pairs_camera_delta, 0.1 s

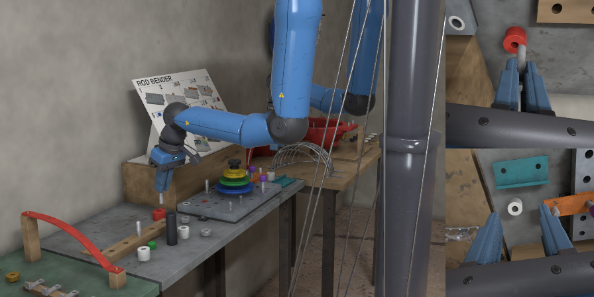R 192 -13 1783, 3 97 23, -51 21 -84, 46. L -174 107 1440, -24 87 44, -66 19 -73, 10. Base. Camera 546, -2 -97 -23

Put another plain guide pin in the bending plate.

R: position x=+0 y=+0 z=+0 | L: position x=+33 y=-8 z=+36 rotation rx=+0.3 ry=+1.7 rz=+0.4 grip=-10 | base forward=+0 left=+0 turn_left=+0.0
